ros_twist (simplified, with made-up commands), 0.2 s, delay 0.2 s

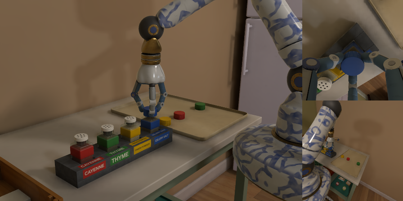R 457 207 115, 2 -1 -100, -94 -33 -2, 38, tips 0 -26 146, 23 13 146, -24 14 146. Base. Camera -204 930 444, 64 -71 -29, -74 -67 0

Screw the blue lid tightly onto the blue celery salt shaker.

twist: {linear: {x: 0.000, y: -0.001, z: -0.015}, angular: {x: 0.00, y: 0.00, z: -0.39}}
gripper: {position: 0.023}
thumb: {thumb_x: 0.000, thumb_y: 0.000, thumb_z: 0.000}
index: {index_x: 0.000, index_y: 0.000, index_z: 0.000}
middle: {middle_x: 0.000, middle_y: 0.000, middle_z: 0.000}
cmd_vel: {linear: {x: 0.000, y: 0.000}, angular: {z: 0.00}}
